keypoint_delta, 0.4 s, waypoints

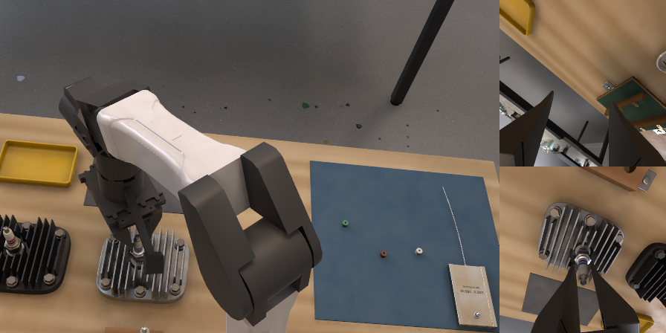R -68 759 381, -1 100 1, -85 0 -52, 21. L -488 712 496, 21 85 48, -88 38 -29, 75. Camera 832, 10 82 57, 99 -12 0

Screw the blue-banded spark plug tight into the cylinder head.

R501501500470500519530501481 L500500500
